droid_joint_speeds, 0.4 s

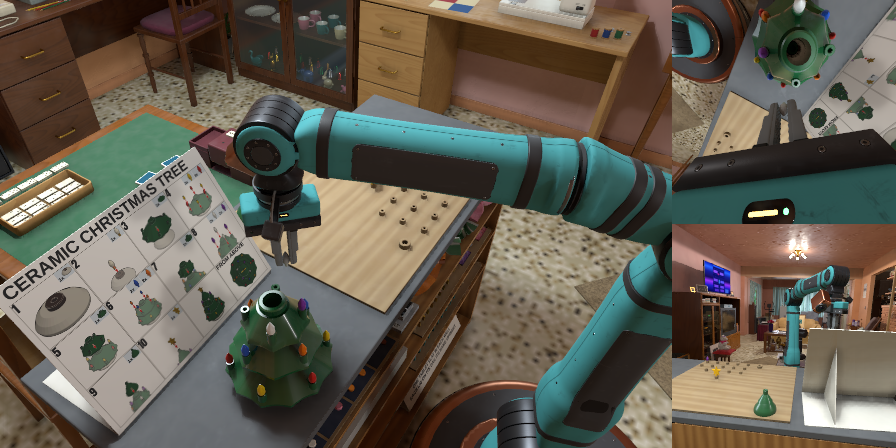R joints -13 -10 98 0 92 66, 536 104 226, 0 -1 -100, 80 60 0, 11. Camera 227 590 812, 31 -67 -67, -91 -41 -1

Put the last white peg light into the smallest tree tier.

[-0.07, 0.02, 0.06, -0.01, -0.09, 0.11, 0.92]
